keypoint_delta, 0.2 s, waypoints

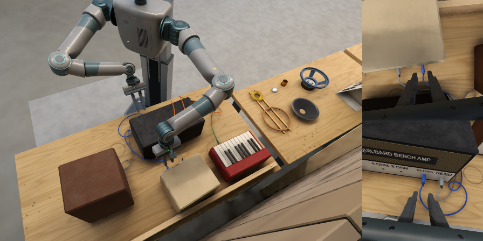R -169 1085 766, 27 82 -51, -88 -1 -48, 28. L 12 1020 399, 8 99 -11, -85 1 -52, 28. Base. Camera 1168, 6 84 54, 100 -8 0

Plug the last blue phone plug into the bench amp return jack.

R500500500 L500552502501500498501501498 B500500500
